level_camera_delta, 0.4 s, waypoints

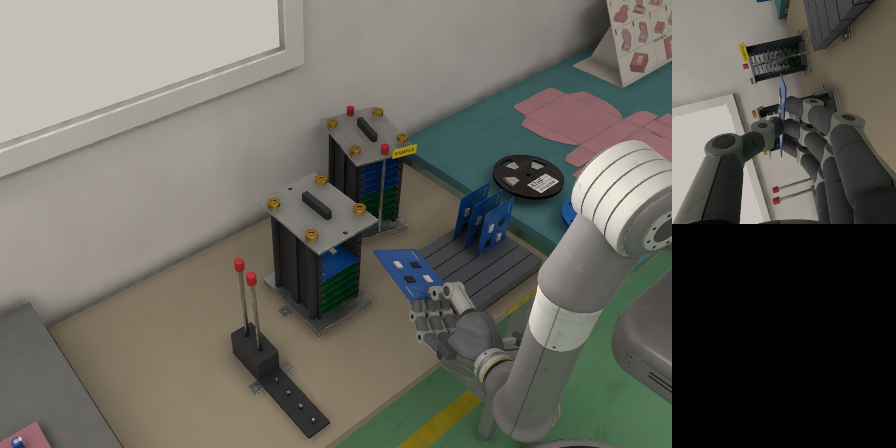R 190 879 796, -38 17 91, -17 95 -25, 0, tips 0 -11 175, 30 8 177, 0 8 177, -30 7 177. Base. Camera 1826, 1 66 75, 100 -1 0

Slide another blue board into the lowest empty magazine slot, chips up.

R450528491523463481501t500520489i500491497m500492496r500490496 B500500500
